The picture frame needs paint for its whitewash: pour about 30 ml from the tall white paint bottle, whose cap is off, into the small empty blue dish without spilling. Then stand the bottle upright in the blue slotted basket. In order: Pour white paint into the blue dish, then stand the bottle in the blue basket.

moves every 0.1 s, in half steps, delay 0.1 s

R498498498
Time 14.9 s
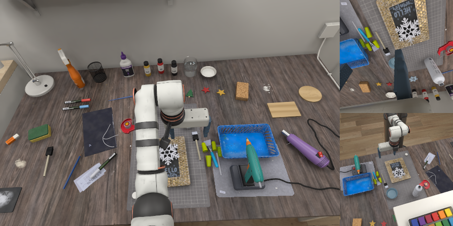C555 R495645323500600500400500496096e485612259

R496500501502500500500
R488500510505498505500
R474502522510498512500
R457500540519496519500
R436496557528496529500
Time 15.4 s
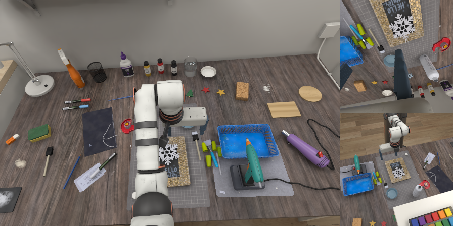C555 R493646325495600504400495495096e485612260

R418486570534498538500
R402472580539500547500
R387452585543502558500
R379426588546506568500
R379396586547514576500
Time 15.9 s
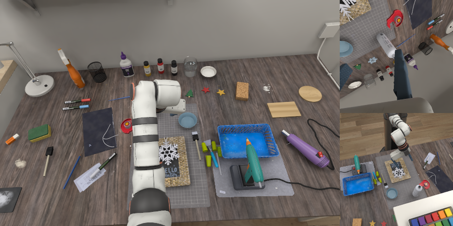C555 R469640346458584534409460486096e484610261

R390368580543518586500
R410346571538522595500
R442332562530528602500
R478328551521532609500
R515340545513532611500
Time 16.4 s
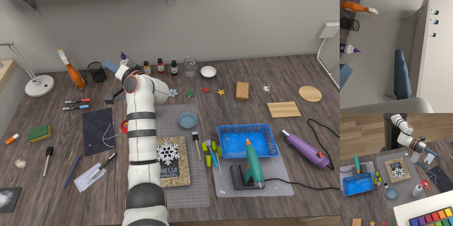C555 R442599369427503568472408473096e482608263

R546364540502532612500
R571398536492532612500
R584436534483530609500
R586474530475528603500
R577508524470524597500
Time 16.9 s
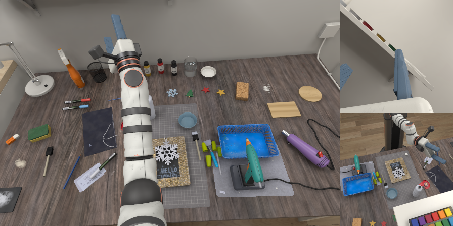C555 R459571380479454586560424474096e480606265

R562536518466520588500
R544554513463516577500
R525562506465512567500
R508562499467508557500
R499556496470506546500
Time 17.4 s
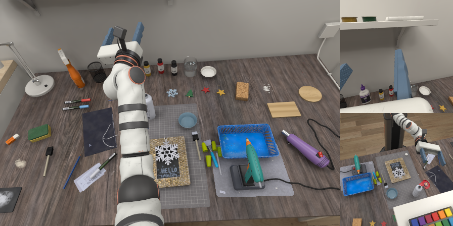C555 R472583385520487597595479478096e478604266

R493544493476504537500
R491532493482502525500
R493520495488502514500
hold
hold
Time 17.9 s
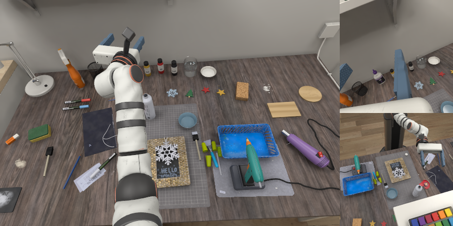C555 R471593384523510597597500477096e478603267

hold
R499498496
R499500496
R498504498
R498512498e502514502
R498522498e502526502
R498530498e502534502
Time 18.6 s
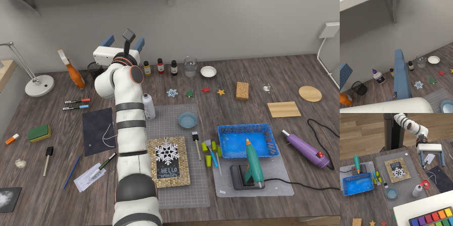C555 R471594384523510597597500477096e477604267

R498536498e502538500
R498544498e502542500
R498550498e502544498
R498548498e500542498
R498540498e500540500
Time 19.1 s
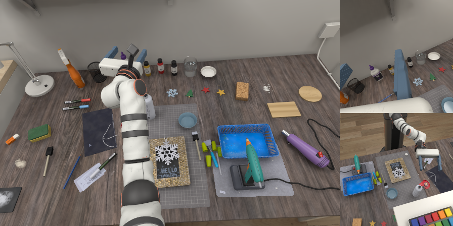C555 R471605384523510597597500477096e478616267

R498536498e500540500
R496538497e500540500
R498540498e500540500
R498536498e502540500
R498538498e502540500
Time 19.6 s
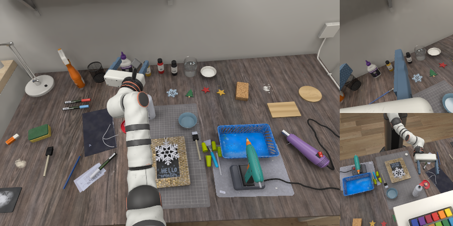C555 R471617384523510597597500477096e477627267

R498540498e500540500
R498540498e502540500
R498536498e502540500
R498538498e502540500
R498540498e500540500
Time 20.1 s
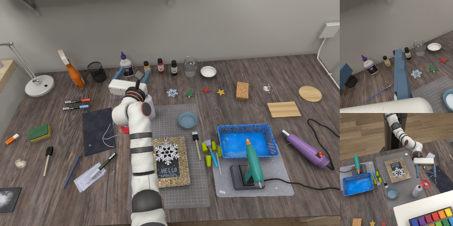C555 R471630384523510597597500477096e478638267

R498538498e500540500
R498538498e500540500
R498538498e500540500
R498538498e500540500
R498538498e500540500
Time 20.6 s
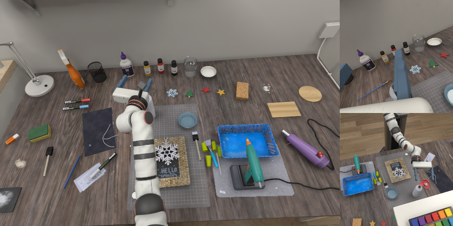C555 R471641384523510597597500477096e478650267

R498540498e500540500
R498538498e502540500
R498538498e502540500
R498536498e502540500
R498536498e502540500
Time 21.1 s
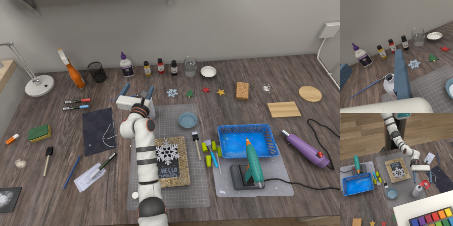C555 R471653384523510597597500477096e478661267

R498532498e502538502
R498524498e502534502
R498514498e502522502
hold
hold
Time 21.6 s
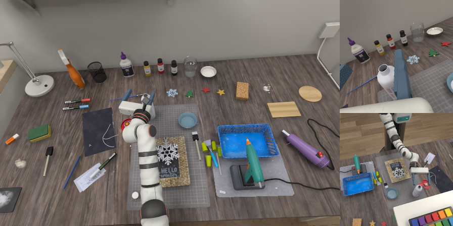C555 R471660384523510597597500477096e477671267

R498510500500500500496
R499524504500500500490
R500538510
R500552514500500500490
R498560514
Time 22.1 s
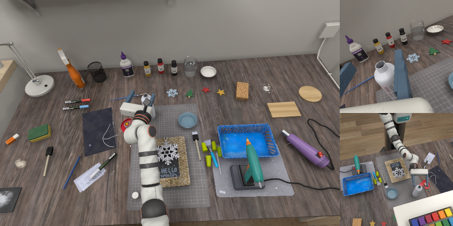C555 R471666385523510597597500476086e478670267

R496560514500498502494
R496554512
R494546509500500500495
R491532507
R489516504
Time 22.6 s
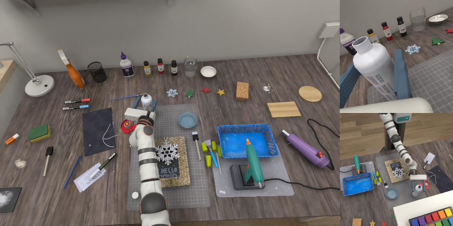C555 R470681389523510597597500477070e477666271

R492506501
hold
hold
R500500498500500500471
hold
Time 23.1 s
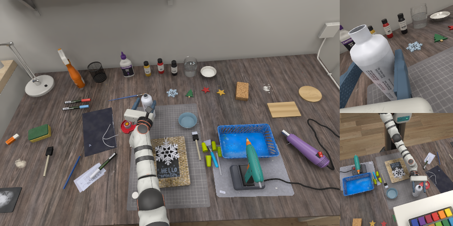C555 R469684390523511597597501477070e476663273

hold
R498498498
hold
hold
R498496498
R498492498500500500490
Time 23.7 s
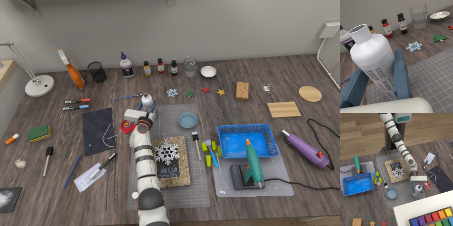C555 R469684390523511597597500477049e476662273

R498482498
R498468498
R501458496
R501456496
R500462498
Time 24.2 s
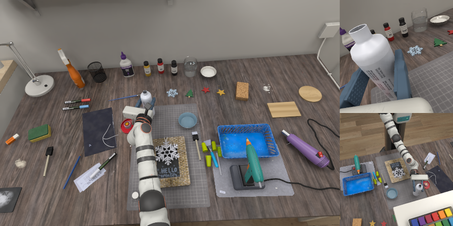C555 R469677390523511597597500477048e477664272

R500474498
R498484498
hold
hold
hold
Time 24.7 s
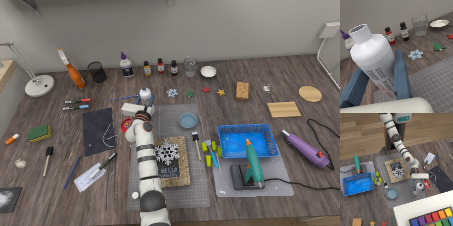C555 R469673390523511597597500477048e477665272

hold
hold
R499496496
hold
R499496496
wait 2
R507496493498502498500
R518494489495504493500
R537494482490508488500
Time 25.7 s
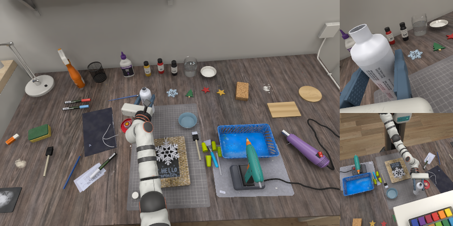C555 R470672390524511596597499476048e477666271

R555494474486514484500
R574494465481518477500
R590494458474520472500
R594496454470520471500
R594498454471518469500
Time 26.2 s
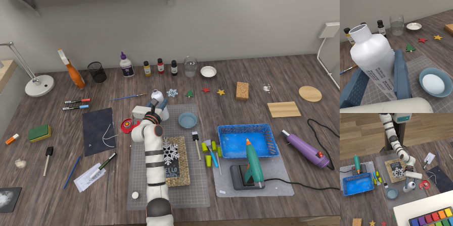C555 R487671382539521590591476466048e483672267

R594504454469518469500
R590510456467518468500
R583516461467514468500
R575522463467512468500
R564526468464512470500
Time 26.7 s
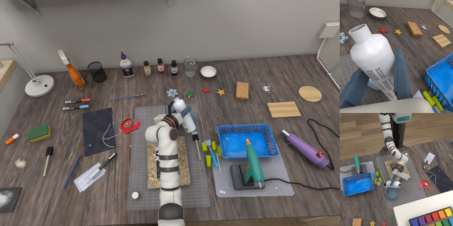C555 R512674371559532574573440468048e492675265

R553528474464510470500
R536528479462506470500
R518526487462504472500
R505520493466502474500
R499512496471500479500
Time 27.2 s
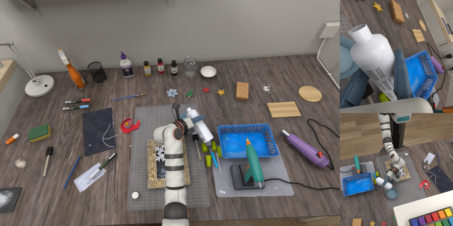C555 R525682365572536559552416486048e494674266

R496504497478500486500
R496500497487502492500
R496498497495502495500
R498496498498500498500
hold
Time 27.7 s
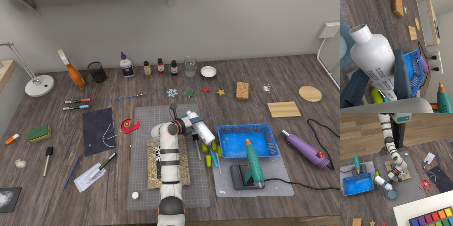C555 R525685365578536551539408504048e492671269

hold
hold
hold
hold
hold
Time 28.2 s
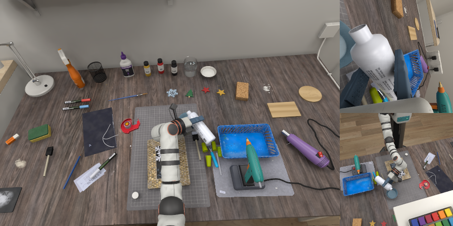C555 R525684365578536551539408505048e492671269

hold
hold
hold
R498498498498500498500
R498498498494500497500
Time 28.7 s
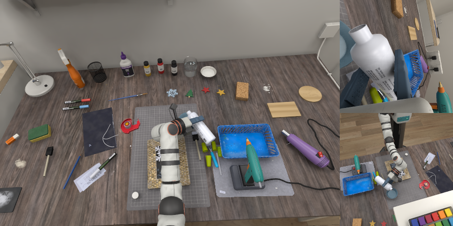C555 R525684365578536551539408505048e492671269

R496496499493500495500
hold
hold
hold
R498496498494500497500
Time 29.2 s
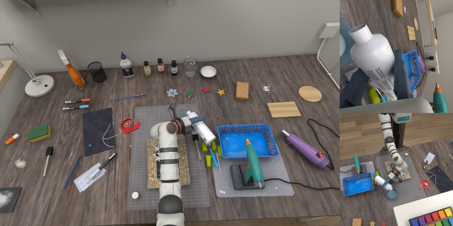C555 R525684365579535549536407508048e491670270

R498496498491500494500
hold
hold
R496496499497500495500
R496496499493500493500
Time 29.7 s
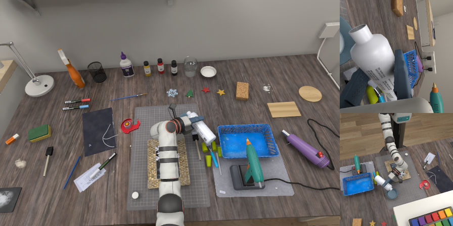C555 R525684365580536548534407512048e491669271

hold
R498496498498500500500
R498496498
hold
hold
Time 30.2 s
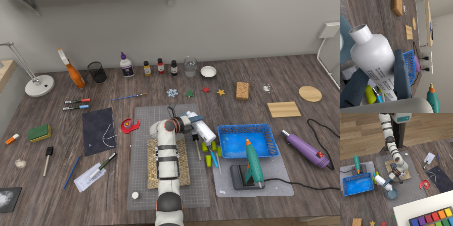C555 R525684365581535547532406515048e490668271

hold
hold
hold
hold
hold
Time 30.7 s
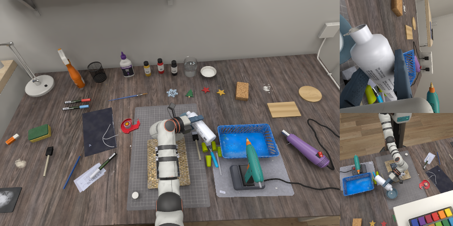C555 R525684365581535547532406515048e490668271

hold
hold
hold
R498496498498500498500
R498496498496500497500
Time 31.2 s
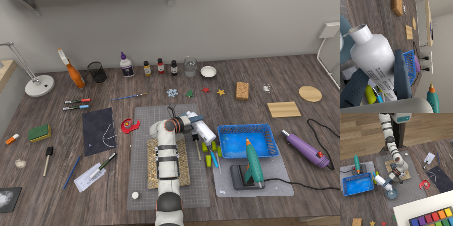C555 R525684365581535547532406515048e490668271

R498498498496500497500
hold
hold
R496496497
hold
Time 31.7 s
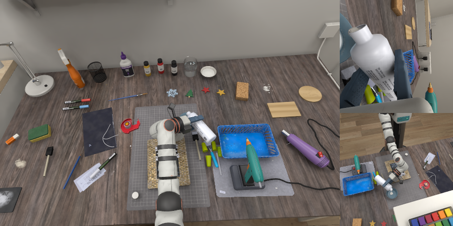C555 R525684365582535546531406517048e490668272

R498496498
hold
hold
R498496498496500497500
R496496499493500495500
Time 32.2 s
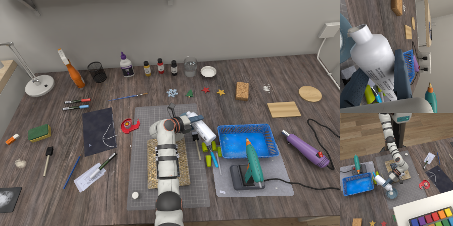C555 R525684365582535546531406517048e490667272

hold
hold
hold
hold
hold
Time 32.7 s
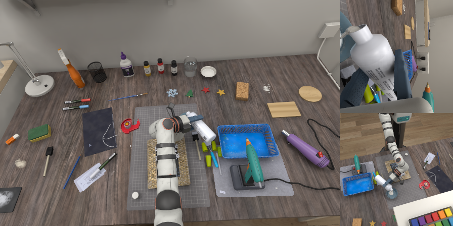C555 R524684366582535545529406520048e489666273

hold
R498498498498500498500
R498496498496500497500
R498496498496500497500
hold
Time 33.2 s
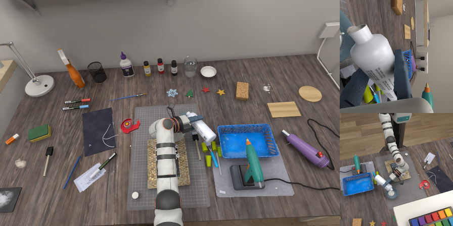C555 R524684366583534545528406521048e489666273

hold
hold
hold
hold
R496496499498500498500
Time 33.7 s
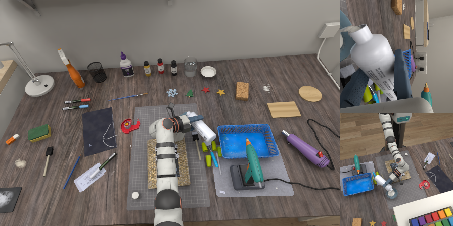C555 R525684366583534544527406522048e489666273

R496496499496500497500
R498496498496500497500
R498498498
hold
hold
